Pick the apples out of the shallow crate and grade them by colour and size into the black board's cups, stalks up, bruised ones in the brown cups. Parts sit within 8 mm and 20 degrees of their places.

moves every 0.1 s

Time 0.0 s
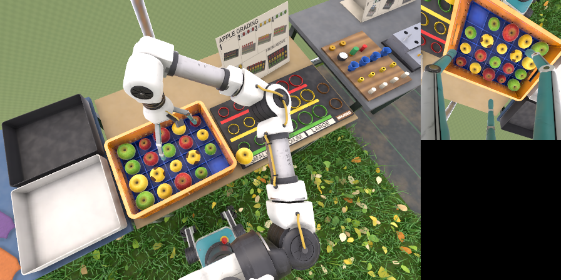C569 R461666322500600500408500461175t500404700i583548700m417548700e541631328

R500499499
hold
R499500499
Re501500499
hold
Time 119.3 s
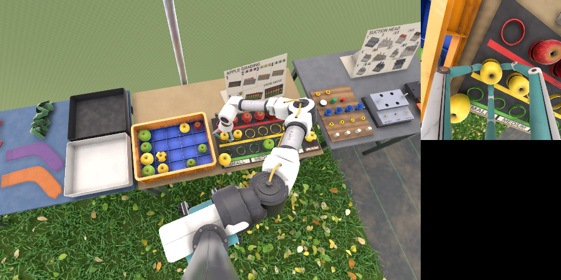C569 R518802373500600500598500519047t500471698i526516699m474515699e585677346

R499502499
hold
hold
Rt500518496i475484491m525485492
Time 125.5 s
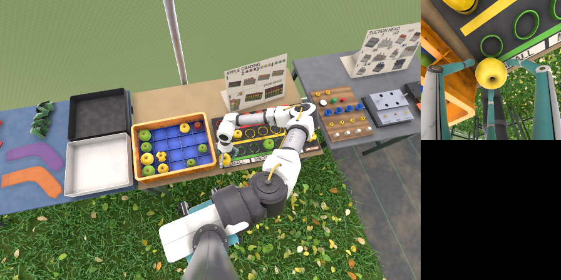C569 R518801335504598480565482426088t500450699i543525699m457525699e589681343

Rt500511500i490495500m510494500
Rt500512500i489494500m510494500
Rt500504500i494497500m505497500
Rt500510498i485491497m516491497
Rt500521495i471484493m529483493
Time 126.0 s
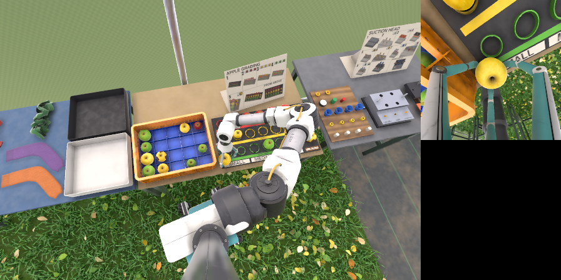C569 R518801335504598480565482426070t500460699i536520699m463521699e589681343

Rt500526493i465480489m536480489
Ri465481490m535480490
R500493499
R500484499t500523495
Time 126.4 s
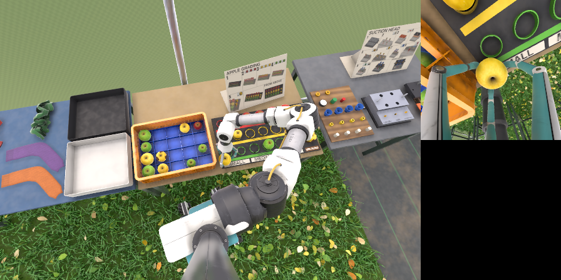C569 R518800335504598480565482426068t500462698i535521699m464521699e589680343

R504473502
R512465507
R519466511
R523474513
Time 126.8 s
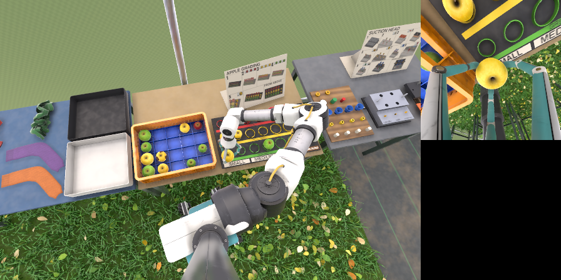C569 R523789338504598480565482426068t500462698i535521699m464521699e595675341

R519485511
R511493506
hold
hold
hold
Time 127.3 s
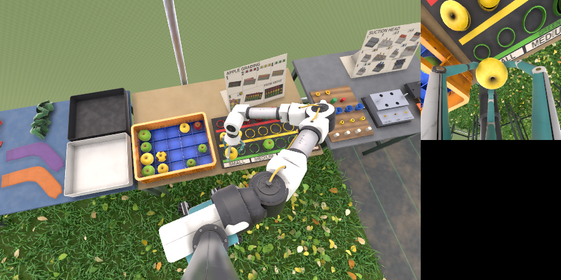C569 R526787341504598479565482426068t500462698i535521699m464521699e599672338

R510496506
R522494513i465481489m536480489
R537494523
R548495529
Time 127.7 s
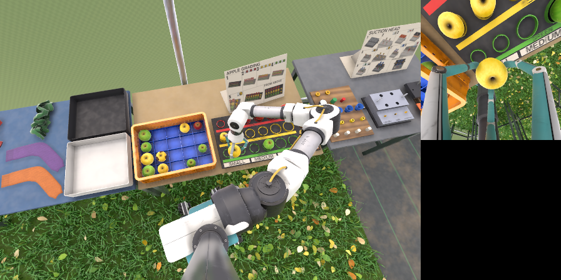C569 R533786345504598480565482426068t500462698i535521699m464521699e603670335

R554496534
R556496536
R557497536
R556497536
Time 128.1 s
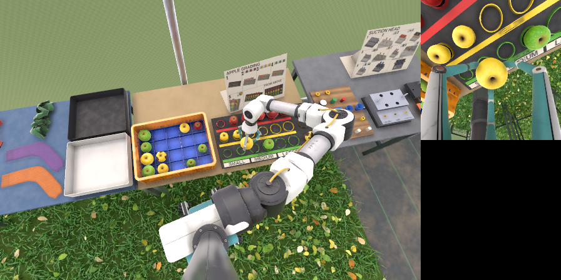C569 R552785358504598479565482426068t500462698i535521699m464521699e610666328

R556497536
R556498535e506494494
R557498535
R557498536
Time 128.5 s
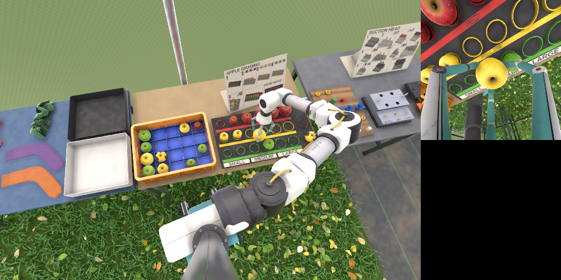C569 R572785371503598479565482426068t500462698i535521699m464521699e612664325

R557498536
R555500535
R552504533
R547509530
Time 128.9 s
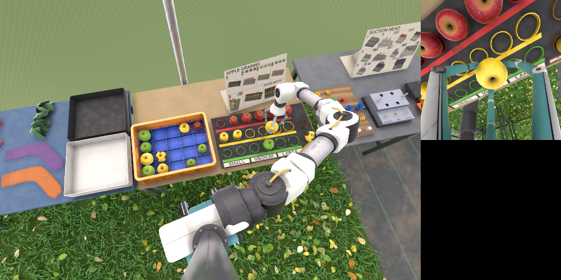C569 R592786384503598479565482426068t500462698i535521699m464521699e611666326

R538517523
R527523516
R515527508
R506526503t500522496i464482489m536481489
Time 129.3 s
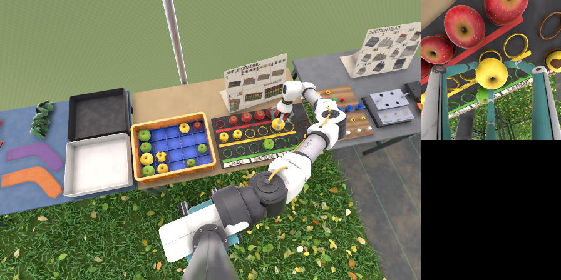C569 R603794391503598479565482426068t500462698i535521699m464521699e605672331

R500521500
R499514498
R498507498
R499501498501500499500
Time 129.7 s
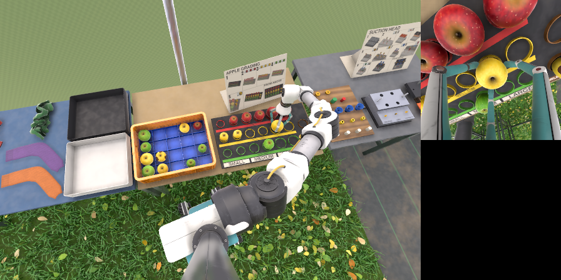C569 R604801391504598479565482426068t500462698i535521699m464521699e602676332

R499499498
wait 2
R499499498500500500500t500511498i481491496m519490496
Rt500501500i500500501m500500501
Rt500499500i501500500m499500500
Rt500498500i501501500m499501500
